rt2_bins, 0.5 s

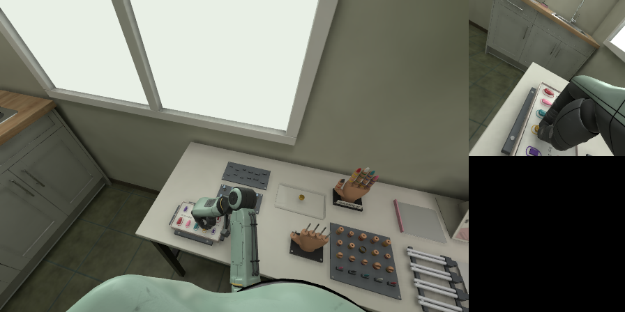R 272 365 46, -12 1 -99, -32 95 5, 0, tips 19 48 148, 22 61 150, 8 52 77, -13 50 69. Base. Head 41 49. Camera 88 50 847, 50 44 -75, 66 -75 0

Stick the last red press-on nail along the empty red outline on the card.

0 169 128 147 142 98 127 245 128 109 131 125 151 133 128 128 134 128 127 136 128 128 128 128 128
